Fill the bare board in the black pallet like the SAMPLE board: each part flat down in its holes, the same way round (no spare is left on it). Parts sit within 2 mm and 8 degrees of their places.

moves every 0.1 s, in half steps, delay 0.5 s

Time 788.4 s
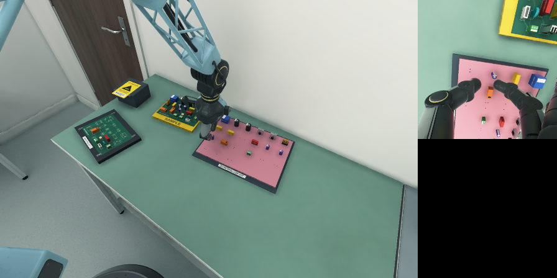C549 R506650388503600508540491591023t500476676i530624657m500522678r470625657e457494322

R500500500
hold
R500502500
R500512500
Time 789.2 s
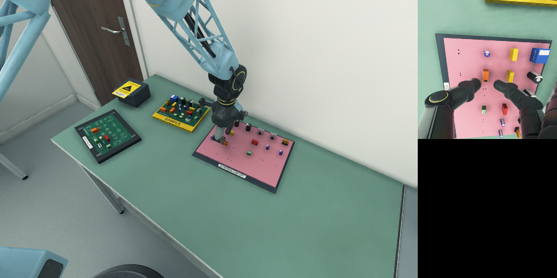C549 R516653387505600509549490586023t500476676i530624657m500522678r470625657e461498323

R500514500
R500508500
hold
hold
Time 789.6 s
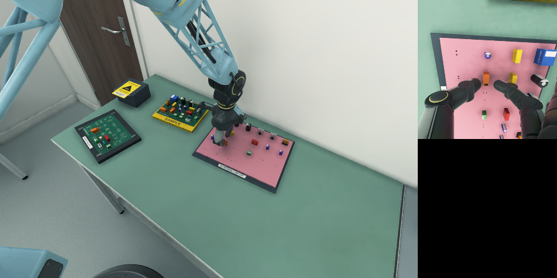C549 R516658387505600508549490587023t500476676i530624657m500522678r470625657e463501324

hold
Rt500503500m500497500
R499498498t500504500m500496500
Rt500504500m500496500
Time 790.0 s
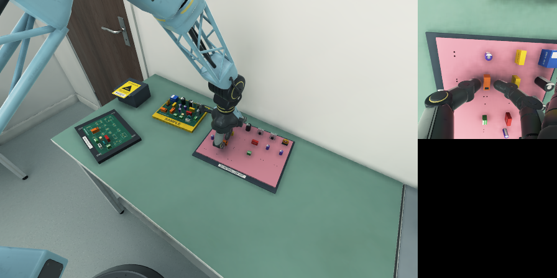C549 R516661387505600509549490587023t500476676i530624657m500522678r470625657e464503326

Rt500504500m500496500
Rt500504500m500496500
Rt500504500m500496500
Rt500504500m500496500
Rt500501500m500498499
Rt500503498i500497502m500494497r500497503
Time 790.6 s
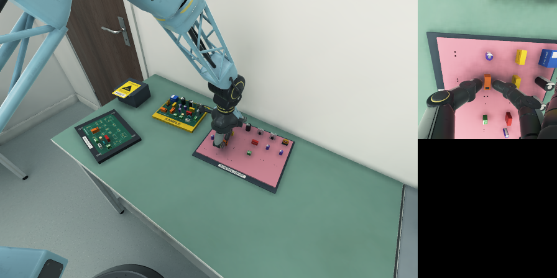C549 R516660386505600509549490587016t500479676i530624657m500519678r470625657e464503325

Rt500505497i500493506m500490495r500493506
R500496500t500506497i500493506m500489496r500493506
R500492500t500506498i500492506r500492506
R500484500i500492506r500492506
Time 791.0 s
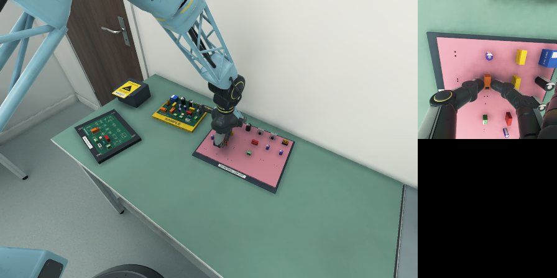C549 R516660386505600509549490587010t500483676i530624657m500516678r470625657e464503325

R498474501t500506498i500492506r500492506
R491452501i500492505r500492505
R478438503i500492505r500492505
R445448507500504500500i500492505r500492505
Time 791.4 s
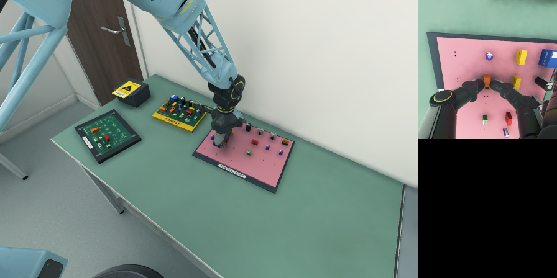C549 R516660386505600509549490587008t500483675i530619662m500514677r470619662e464502325

R412472514498506501500i500492504r500492505
R382490520498508501500
R366496521500508500500
R358498520500508500500i500495502r500499500
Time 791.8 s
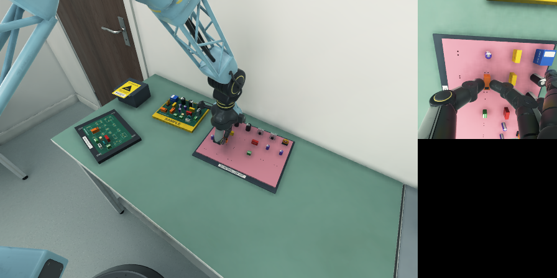C549 R516654387505600509549490587008t500483675i530609669m500514677r470610669e461498323

R357500522498510501500
R358502520498510501500
R358500520500508500500r500498501
R360498519498508501500
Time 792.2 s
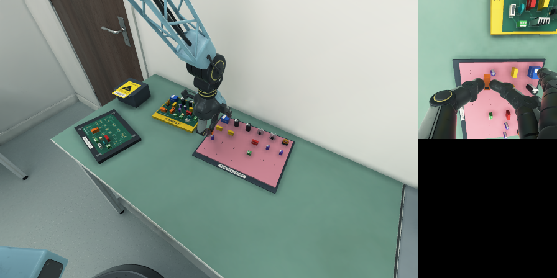C549 R498647389505600508553490584008t500483675i530599674m500514677r470601674e449490324

R363500520498508501500
R366500521500508500500
R366500521500508500500
R364500519500508500500
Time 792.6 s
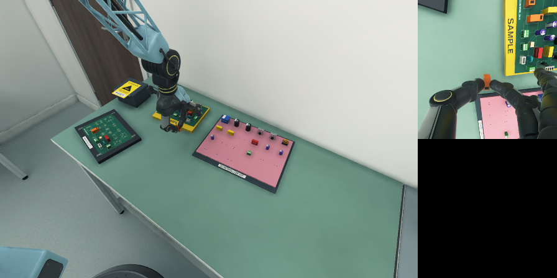C549 R467647394506600508559490580008t500483675i530595676m500514677r470599675e429485328

R364500519498508501500
R363500520500510500500
R361500521500510500500
R361508521500508500500
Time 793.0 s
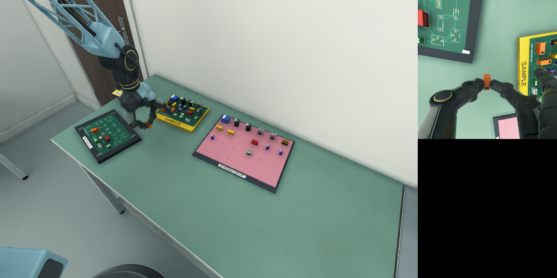C549 R436646398506600508564490576008t500483675i530595676m500514677r470597676e408483331

R366520521500508500500
R391536516500506500500
R423546510501504502500
R458542506
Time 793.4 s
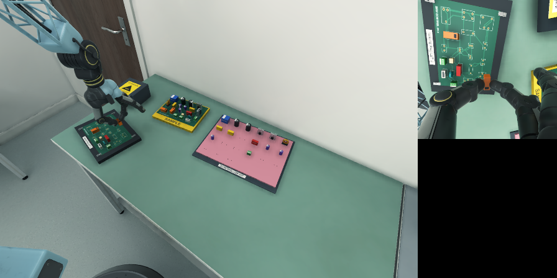C549 R406646402507600507569490571008t500483675i530595676m500514677r470597676e387484332

R485526503
R497512499
hold
hold
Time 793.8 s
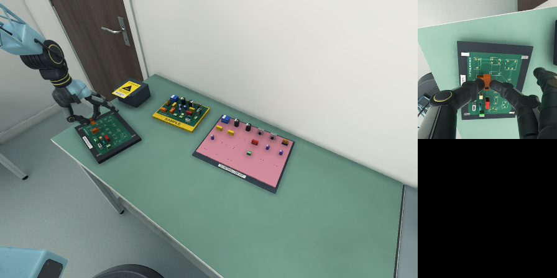C549 R378651407508600506574490567008t500483675i530595676m500514677r470597676e367489333

hold
hold
R500500500502502499500
R498500501503502498500
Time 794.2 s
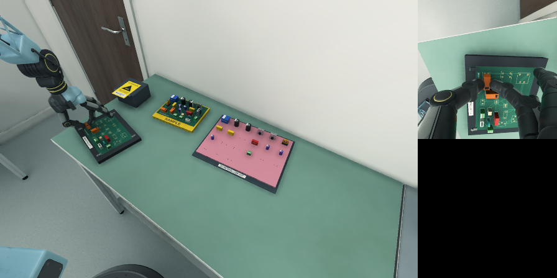C549 R372657407507600507574490566008t500483675i530595676m500514677r470597676e364494336

R498502501
R502504499
R503506501
R500506500
R500506500
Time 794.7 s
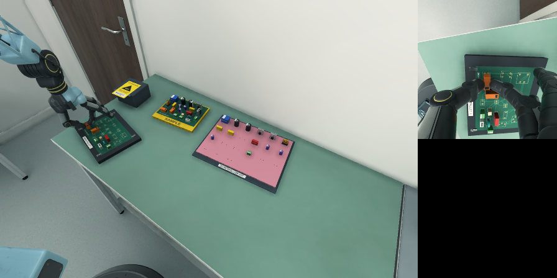C549 R372657407507599507575490566008t500483675i530595676m500514677r470597676e363494336

R500506500
R500508500
hold
R500500500
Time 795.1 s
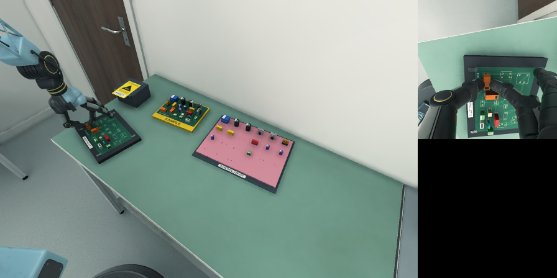C549 R373658408508599508575489566008t500483675i530595676m500514677r470597676e363495336

hold
hold
hold
hold
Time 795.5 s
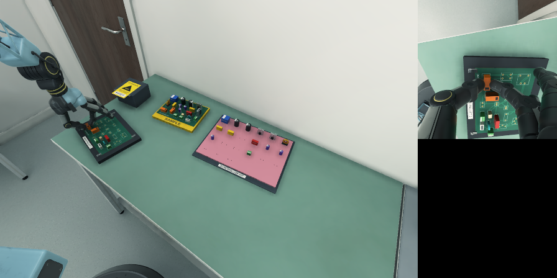C549 R372659408508599508575489566008t500483675i530595676m500514677r470597676e362495336

hold
R502498499
R502494499
hold
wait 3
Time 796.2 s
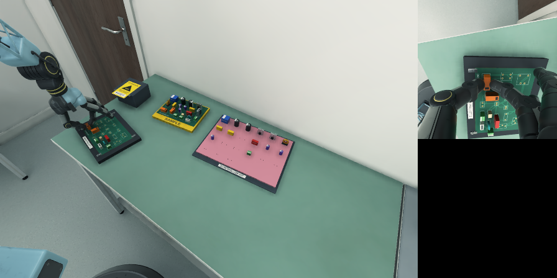C549 R372659408508599508575489566008t500483675i530595676m500514677r470597676e362495336

R499498498502500499500
R499498498504500499500
R499502498
R502504499
R500506500
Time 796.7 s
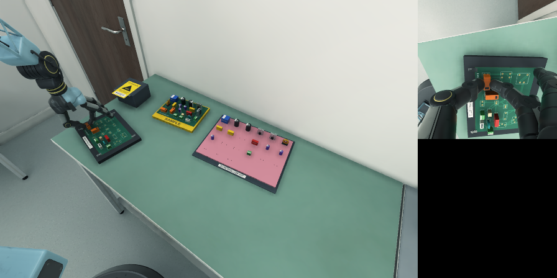C549 R372658408508599508575489566008t500483675i530595676m500514677r470597676e363494336

R500504500
R500504500
R500506500
hold
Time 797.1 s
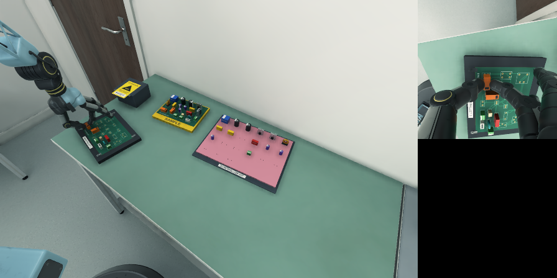C549 R372658407508599510575487565008t500483675i530595676m500514677r470597676e362494335

hold
hold
Rt500503499m500495498r500499500
Rt500501500m500499500r500499500
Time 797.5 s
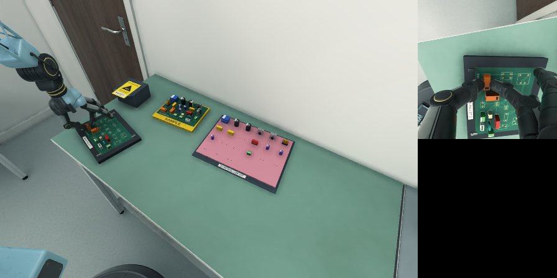C549 R372659407508599510575487565008t500483675i530595676m500514677r470597676e362495336

Rt500499500m500501500r500501500
Rr500501500
Rt500499500m500501500
Rt500498500
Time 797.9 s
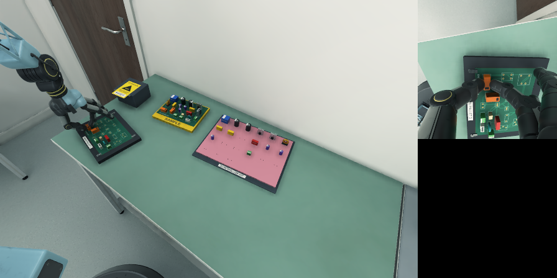C549 R372659407508599510575487565008t500483675i530595676m500514677r470597676e362495336

R500490500t500495500m500504500
R502476499
R507454500500498500500i500511494m500504500r500510494
R519440500i500517491m500503500r500515491
R550450501500496500500i500517490r500516490
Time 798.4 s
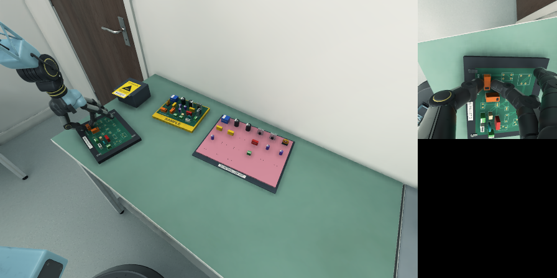C549 R372659407508599510575487565012t500481675i530595676m500516678r470598676e362495336

R584470498500494500500t500499500i500515490r500516489
R614488500498494501500i500513490r500513490
R631496500497492499500i500510493
R639500501497490499500i500507495r500504496
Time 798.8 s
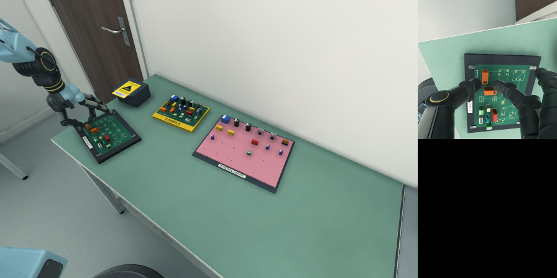C549 R373652407508599510574487566020t500477675i530600674m500520678r470602673e363491333

R640500499498490501500i500503497r500504496
R642500498498492501500
R642498498500492500500i500501499
R638500499500492500500i500503497
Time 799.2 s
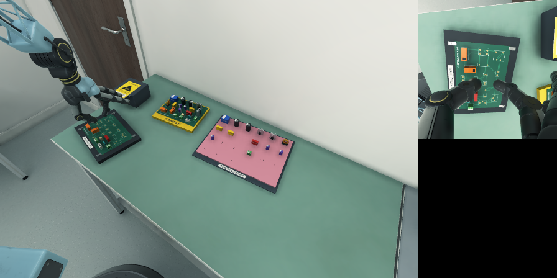C549 R393647407507599510571487569022t500476676i530619661m500521678r470622660e375485331

R639500498500492500500i500503497
R640500499500490500500i500505496
R640500499498490501500
R640500499497492499500i500505496
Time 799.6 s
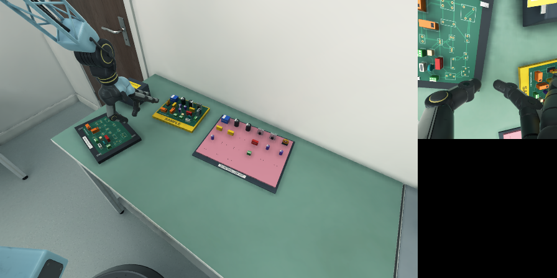C549 R424647407507599509566489575022t500476676i530621661m500521678r470621660e397485334

R639498501499492498500
R638500499502490499500
R639500498500490500500
R635504498500492500500
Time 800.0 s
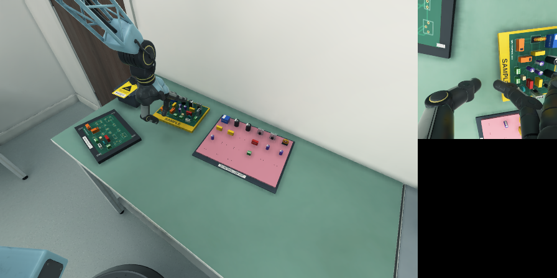C549 R455647407506599509560489579022t500476676i530621660m500521678r470621660e418488334

R624508500500494500500
R594518498502494499500
R564528499501496497500
R531524499r500505496
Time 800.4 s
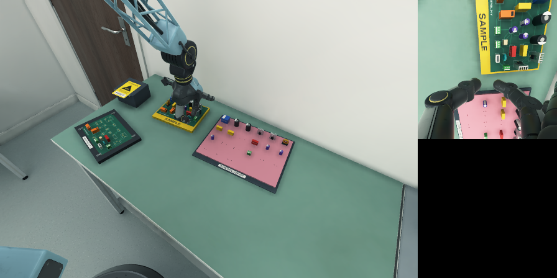C549 R486647407505600509554490584022t500476676i530625657m500521678r470621660e437493333

R508514502
R500506500r500503497
hold
R500500500
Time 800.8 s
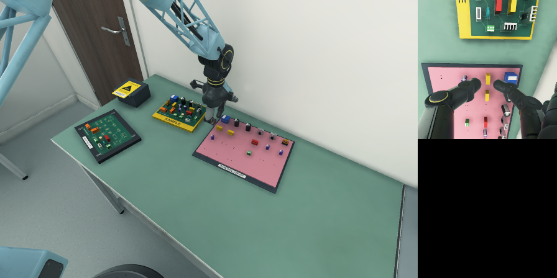C549 R510649407504600508549491586022t500476676i530625657m500522678r470621660e454502332

hold
R500502500t500501500m500499500
R500512500r500499501
R497524499t500503499i500497502m500494498r500497503
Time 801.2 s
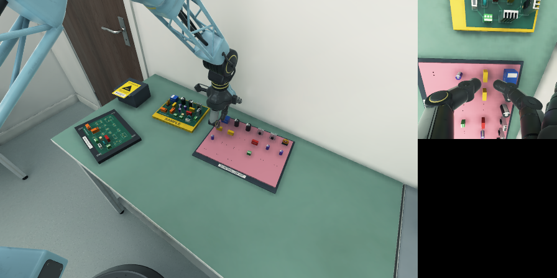C549 R512652407505600508549491587022t500476676i530625657m500522678r470625657e457506334

R497530499t500502500i500499500m500498500r500500501
R500528500i500499500m500498500
R500522500t500504499i500497503m500495499r500498502
R500516500t500499501i500502499m500501501r500500499
Rt500502499i500501500m500497499r500500499
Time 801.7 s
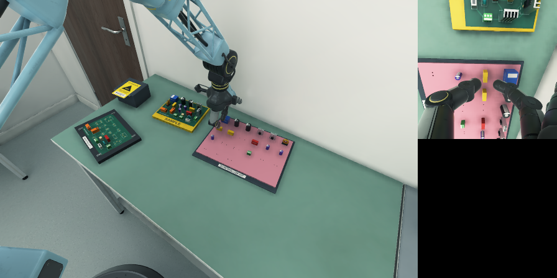C549 R512653407505600508549490587021t500477675i530625657m500521678r470625657e457506334

R500500500t500499501i500502498m500503501r500503497
Rr500503497
Rr500503497
Rt500501500m500499500r500504496
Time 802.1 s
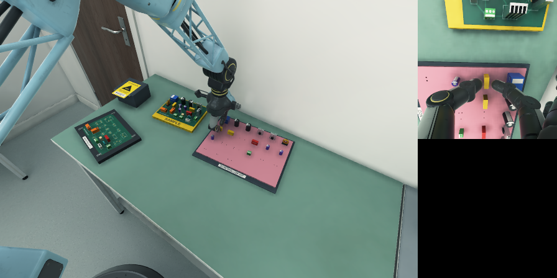C549 R512660407505600508549491587015t500479675i530623658m500517677r470624658e458510336

Rt500505500m500496500
R500500500
Rt500505500m500496500
Rt500505500m500496500
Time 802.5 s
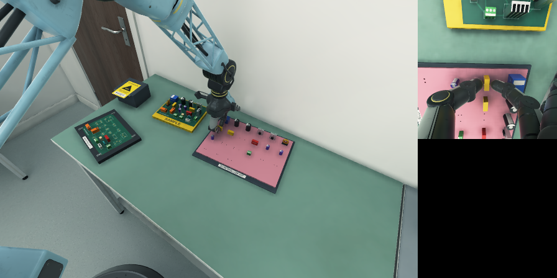C549 R512660407505600508549490587016t500479676i530622659m500518678r470621661e458510336

Rt500501500m500495500
R500498500t500502499i500504496m500497499r500505496
R500490500t500505497i500501499m500492496r500502498
R499476498t500508497i500497502m500489495r500497502
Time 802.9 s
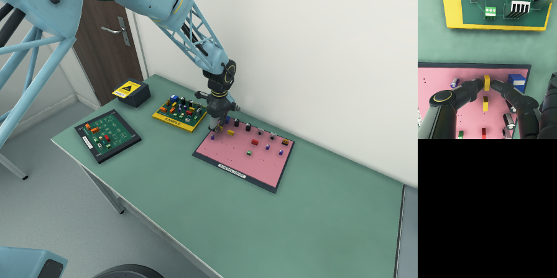C549 R512660407505600508549490587010t500482676i530620661m500515678r470619662e458510336

R492452498501498502500i500494505r500493506
R478436500501494502500t500508497i500494504r500493505
R449444502500486500500i500496503r500496503
R414466503499476498500i500497502r500496502
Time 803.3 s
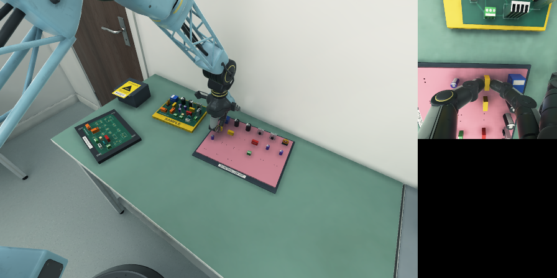C549 R512660407505600508549490587007t500483676i530619662m500514678r470620661e458510336

R383486504498468501500i500495503r500495503
R367496505498462501500i500497502
R360500505500460500500i500497502r500494504
R357500504500460500500i500497502r500494503
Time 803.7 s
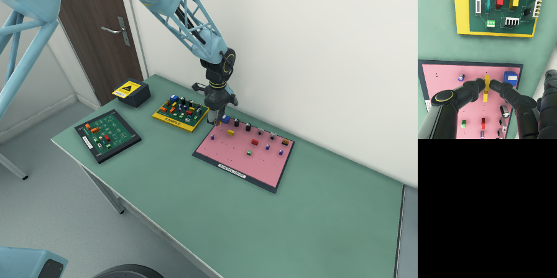C549 R509649407505599509546490588005t500485676i530611668m500513678r470611668e456504333

R357498504498462501500i500498501r500496502
R360500505498462501500
R358500506498460501500i500499500r500497502
R360500505500460500500i500498501r500496502
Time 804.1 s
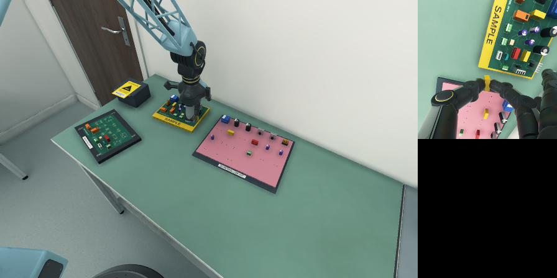C549 R483647408502599510522490597005t500485676i530607671m500513678r470607671e446495330

R360498505501460502500i500497502r500497501
R360500505499460503500i500496502
R360500505498460501500i500498501r500498500
R359502503500462500500r500497501
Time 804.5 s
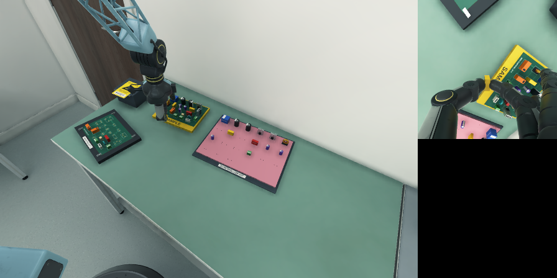C549 R452647409500600510492490599005t500485676i530605672m500513678r470602673e434489331

R363512503501462502500i500498500
R375526505499466503500
R405540504498474501500i500497501
R435546502500482500500i500496502
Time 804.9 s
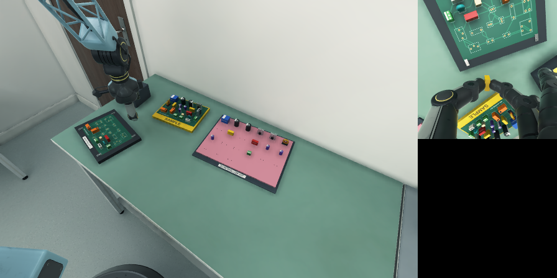C549 R421647410497600509463490592005t500485676i530601674m500513678r470598675e423487332

R467536500501490502500
R488520500
hold
hold
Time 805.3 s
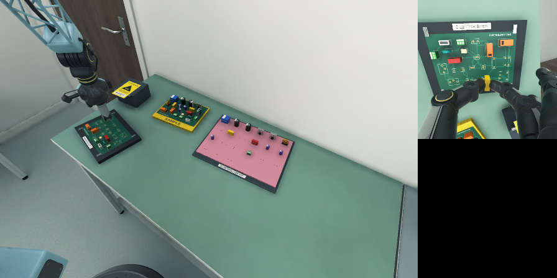C549 R392651411494600508439490579005t500485676i530598675m500513678r470595676e412489337

hold
hold
hold
R503502501
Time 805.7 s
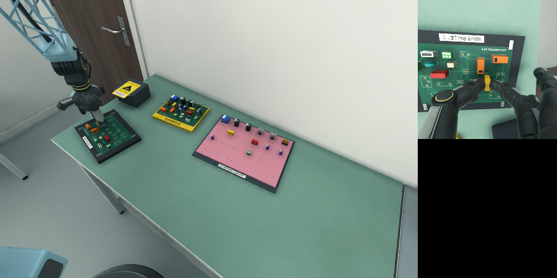C549 R385657411493600507434490575005t500485676i530595676m500513678r470595676e408494342

R504504499
R503506501
R500506500
R500506500
R500506500
R500506500
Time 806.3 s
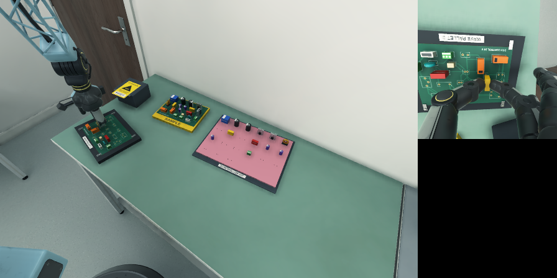C549 R386657411493599507434490575005t500485676i530595676m500513678r470595676e408494342

R500506500
hold
hold
hold
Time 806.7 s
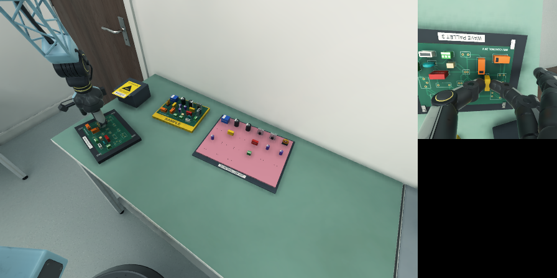C549 R386659411493599507434490575005t500485676i530595676m500513678r470595676e408495343

Rt500504499m500495498
Rt500501500m500499500
Rt500499500m500501500
hold
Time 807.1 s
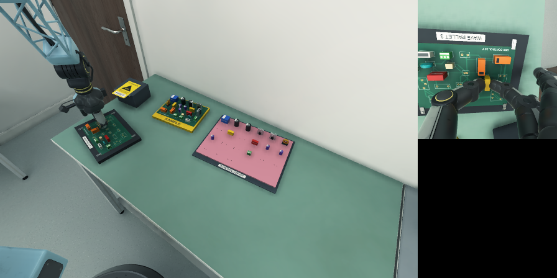C549 R386660411493599507434490575005t500485676i530595676m500513678r470595676e408495343

Rt500499500m500501500
Rt500498500
R500490500t500494500i500502499m500505500r500502499
R502476499t500489500i500516492m500509500r500515492
R506454498502504499500t500489500i500519489m500511500r500517491
R518438498502510499500i500516490r500516490
R547448496500528500500i500512491r500515489
R581470493498548501500i500512491r500512490
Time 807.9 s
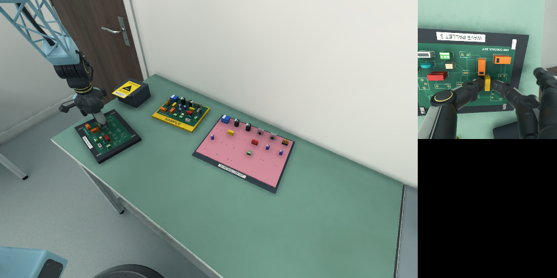C549 R386660411493599507434490575010t500482676i530595676m500515678r470595676e408495343

R612488492497564499500i500509493r500509493
R629496490497574499500i500505495r500505496
R635498488497580499500i500502498
R638500489497580499500
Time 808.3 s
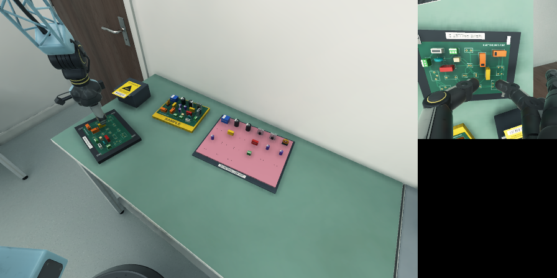C549 R389649411494599509439489579031t500472676i530613666m500526678r470613666e408489338

R637500490497580499500
R638500489497580499500i500505496
R638500489499580498500
R637500490499580498500i500502498
